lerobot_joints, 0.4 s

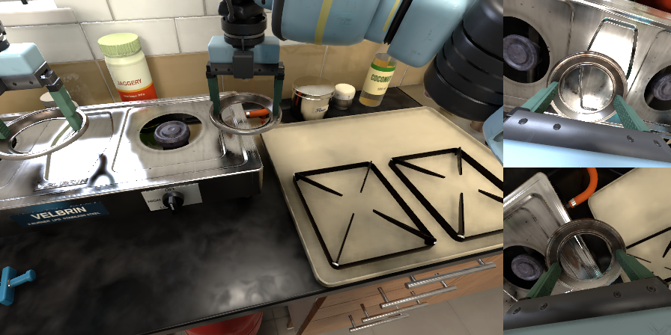R joints 138 12 -94 59 -77 97 -118, 625 -93 983, 0 -1 -100, -25 -97 1, 102. L joints 139 34 -94 69 101 -100 35, 623 264 994, 0 0 -100, 0 -100 0, 102. Torso joints 329. Base. Head -12 45. Camera 219 -17 1232, 69 -15 -71, -21 -98 0
{"right_j1.pos": 137.7, "right_j2.pos": 12.5, "right_j3.pos": -94.1, "right_j4.pos": 59.3, "right_j5.pos": -76.7, "right_j6.pos": 97.4, "right_j7.pos": -118.2, "right_grip.pos": 93, "left_j1.pos": 138.9, "left_j2.pos": 34.0, "left_j3.pos": -93.8, "left_j4.pos": 68.5, "left_j5.pos": 100.9, "left_j6.pos": -99.8, "left_j7.pos": 35.0, "left_grip.pos": 93, "t1.pos": 329.0, "forward.pos": 0.0, "left.pos": 0.0, "turn_left.pos": 0.0, "pan.pos": -12.1, "tilt.pos": 45.1}

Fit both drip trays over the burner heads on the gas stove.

{"right_j1.pos": 137.7, "right_j2.pos": 12.5, "right_j3.pos": -94.1, "right_j4.pos": 59.4, "right_j5.pos": -76.7, "right_j6.pos": 97.4, "right_j7.pos": -118.2, "right_grip.pos": 100, "left_j1.pos": 138.9, "left_j2.pos": 34.0, "left_j3.pos": -93.8, "left_j4.pos": 68.6, "left_j5.pos": 100.9, "left_j6.pos": -99.8, "left_j7.pos": 35.0, "left_grip.pos": 100, "t1.pos": 329.0, "forward.pos": 0.0, "left.pos": 10.4, "turn_left.pos": 0.0, "pan.pos": -12.0, "tilt.pos": 45.0}
